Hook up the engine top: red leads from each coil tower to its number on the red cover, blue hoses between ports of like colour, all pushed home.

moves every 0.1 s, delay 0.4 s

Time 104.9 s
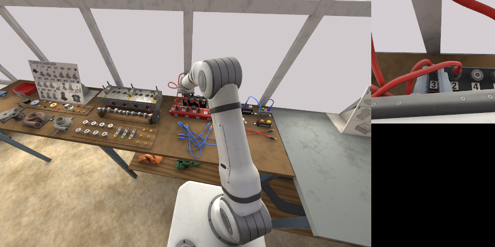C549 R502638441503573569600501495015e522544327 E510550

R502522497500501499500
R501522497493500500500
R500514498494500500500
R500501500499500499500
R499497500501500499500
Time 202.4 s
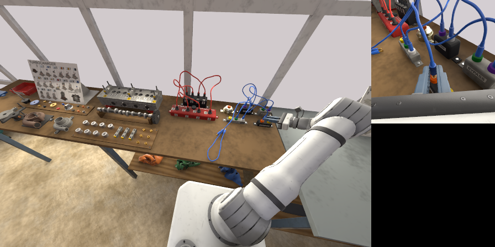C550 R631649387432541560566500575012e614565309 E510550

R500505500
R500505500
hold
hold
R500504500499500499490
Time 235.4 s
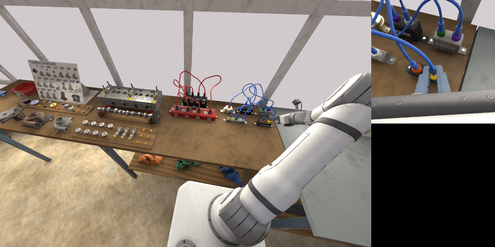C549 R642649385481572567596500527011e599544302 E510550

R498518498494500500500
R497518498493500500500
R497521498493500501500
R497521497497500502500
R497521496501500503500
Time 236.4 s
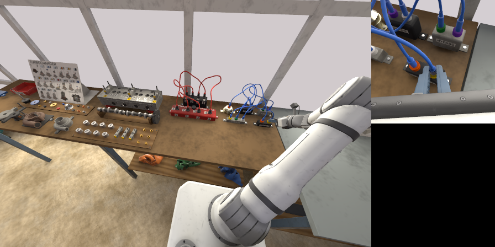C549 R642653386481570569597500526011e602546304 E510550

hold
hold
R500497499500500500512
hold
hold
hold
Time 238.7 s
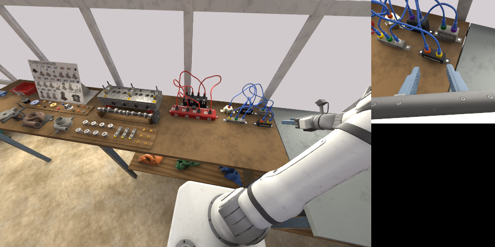C549 R643629362482572567596500526058e591529285 E510550

hold
hold
hold
hold
hold
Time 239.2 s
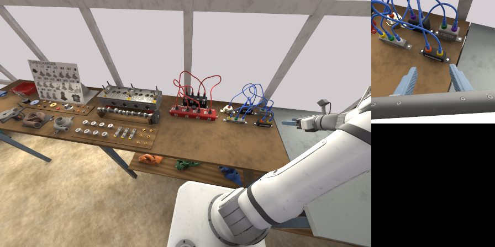C549 R643629361481572567596500527060e590529284 E510550

hold
hold
hold
hold
hold
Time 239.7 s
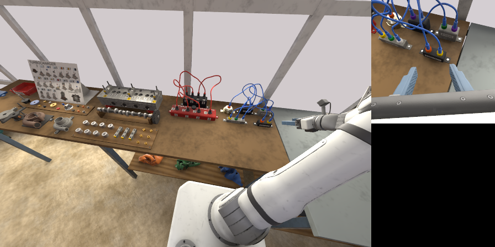C549 R643629361481572567596500527060e590529284 E510550

done
